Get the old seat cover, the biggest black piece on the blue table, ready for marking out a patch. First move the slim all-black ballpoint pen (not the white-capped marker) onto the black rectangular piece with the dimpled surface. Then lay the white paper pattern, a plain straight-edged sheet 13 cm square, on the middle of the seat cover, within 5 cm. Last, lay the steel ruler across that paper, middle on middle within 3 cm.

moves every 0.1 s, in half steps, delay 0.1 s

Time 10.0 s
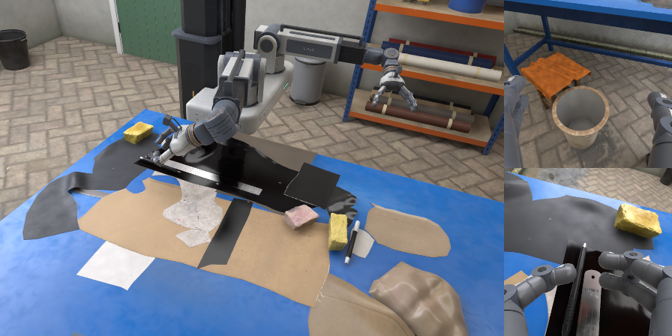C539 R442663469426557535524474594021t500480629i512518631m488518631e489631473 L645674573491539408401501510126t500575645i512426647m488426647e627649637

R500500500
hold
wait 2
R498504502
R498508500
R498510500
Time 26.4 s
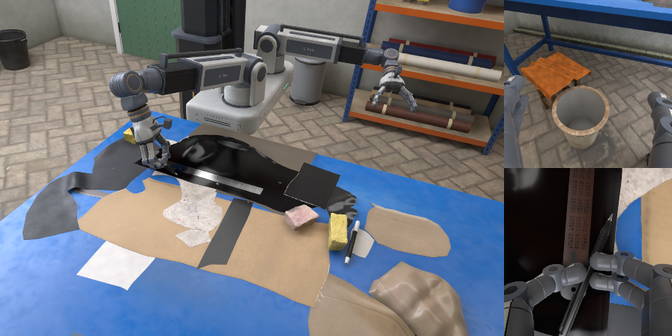C539 R446675467537590479476487404002t500490629i512510629m488508631e438625500 L645674573491539408401501510126t500575645i512426647m488426647e627650637

R500496502
R500492502
R500486500
R500480500t500502499i500501501m500496499
R500476502
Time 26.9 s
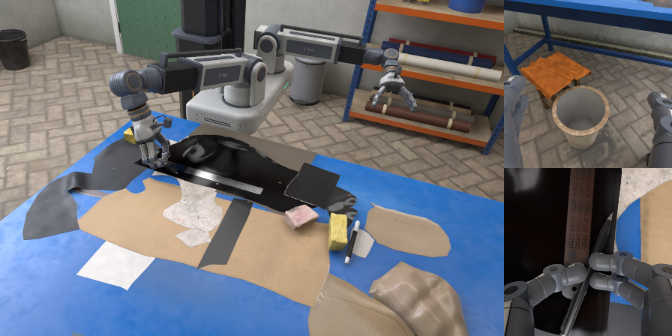C539 R446674467537590479476487404002t500490629i512509629m488508631e438624500 L645674573491539408401501510126t500575645i512426647m488426647e627650637

R500472502m500496498
R498470500i500501500
R498472500
R500482502
R500492502
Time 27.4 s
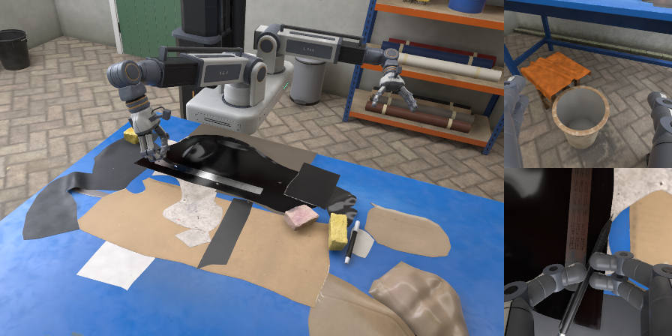C539 R445667467537590479476487404002t500490630i512510630m488508632e437618500 L645674573491539408401501510126t500575645i512426647m488426647e627650637

hold
hold
R508488499500502500500
R518480499500504500500
R544474496500510500500
R570472493500516500500
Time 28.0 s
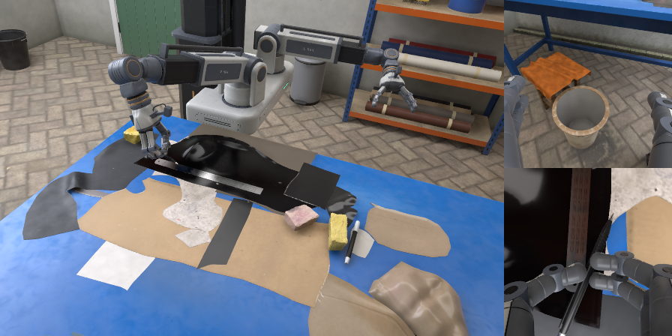C539 R447665467537591478474487404002t500490630i512510630m488508632e439616500 L645674573491539408401501510126t500575645i512426647m488426647e627650637

R592474489500522500500
R601478487500526500500
R605482486500526498500
R608484488500526498500
R608488488500526498500
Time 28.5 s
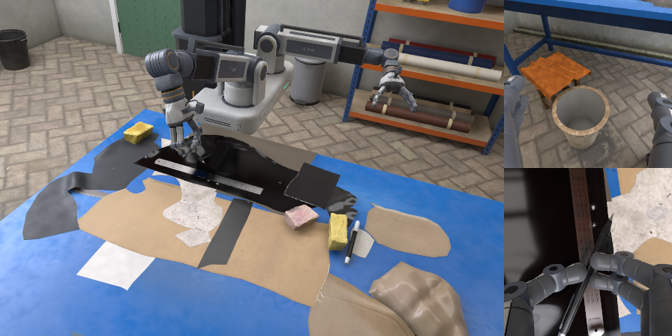C539 R470659464531591472456488411002t500490630i512510630m488508632e461612502 L645674573491539408401501510126t500575645i512426647m488426647e627650637

R607490486498526498500
R607492486498526498500
R607494486500526500500
R607498486500526500500
R607500486500526498500
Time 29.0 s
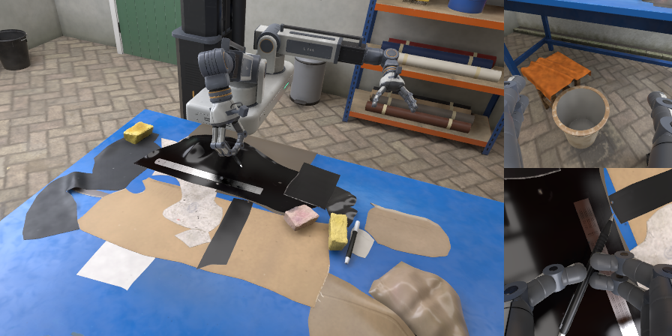C539 R498658459523591465436487424002t500490630i512510630m488508632e487612504 L645674573491539408401501510126t500575645i512426647m488426647e627650637

R608502488500526498500
R608504488500526498500
R607508486500526498500
R605512486500526498500
R605520486500526498500
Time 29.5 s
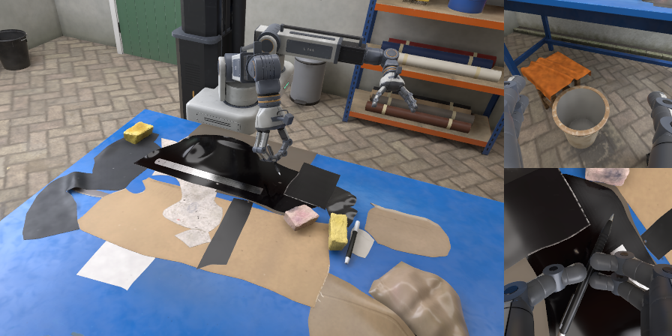C539 R526659455514591461420487441002t500490630i512510630m488508632e514613503 L645675573491539408401501510126t500575645i512426647m488426647e627650637

R601526487500526498500
R588536490500522498500t500503498
R570542491500518500500
R542538496500510500500t500502498m500497498
R518528499
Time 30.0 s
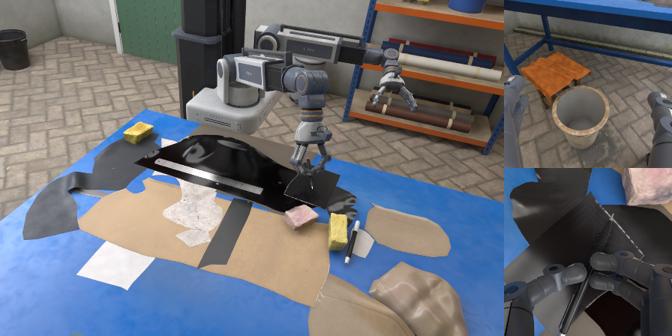C539 R550668452505591459409487460002t500490630i512510630m488508632e537619500 L645675573491539408401501510126t500575645i512426647m488426647e627650637

R502514502t500503498m500496498
R500504502500500498500
hold
R498496500
hold
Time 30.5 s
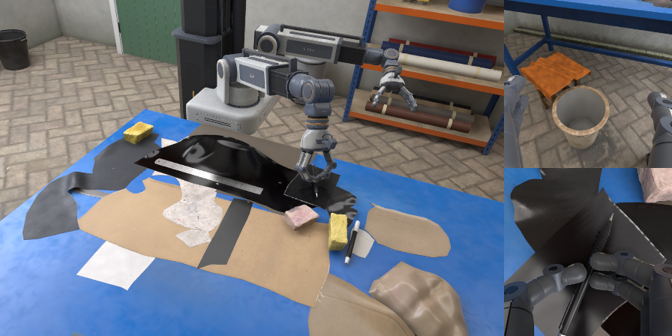C539 R553672452505591458409488461002t500490630i512510630m488508632e539622500 L645675573491539408401501510126t500575645i512426647m488426647e627650637

hold
hold
R496496501
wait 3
R500498500
R502498500
R504500499
